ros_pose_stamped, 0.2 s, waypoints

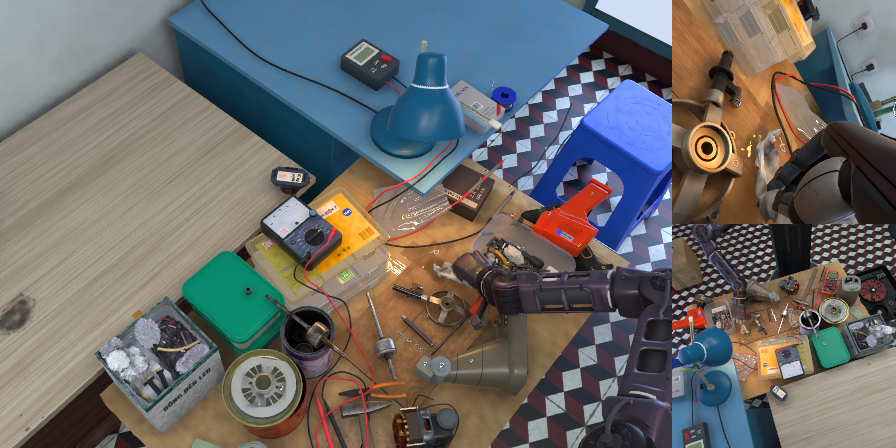R 432 -464 44, 4 -34 -94, 98 -16 10, 0, tips 11 38 102, 17 45 106, 3 46 104, -10 40 102, -24 42 92. Camera 246 240 1244, 33 -44 -84, -76 -65 4
pose: {position: {x: 0.4322, y: -0.4644, z: 0.0443}, orientation: {x: 0.756, y: 0.631, z: -0.093, w: 0.147}}
gripper: {position: 0.0000}
thumb: {thumb_x: 0.0112, thumb_y: 0.0377, thumb_z: 0.1025}
index: {index_x: 0.0171, index_y: 0.0449, index_z: 0.1055}
middle: {middle_x: 0.0030, middle_y: 0.0455, middle_z: 0.1042}
ring: {ring_x: -0.0102, ring_y: 0.0404, ring_z: 0.1023}
little: {little_x: -0.0236, little_y: 0.0419, little_z: 0.0920}

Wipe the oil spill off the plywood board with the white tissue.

pose: {position: {x: 0.4337, y: -0.4610, z: 0.0506}, orientation: {x: 0.769, y: 0.618, z: -0.083, w: 0.138}}
gripper: {position: 0.0006}
thumb: {thumb_x: 0.0143, thumb_y: 0.0464, thumb_z: 0.0984}
index: {index_x: 0.0166, index_y: 0.0365, index_z: 0.1022}
middle: {middle_x: 0.0032, middle_y: 0.0436, middle_z: 0.1032}
little: {little_x: -0.0235, little_y: 0.0419, little_z: 0.0920}
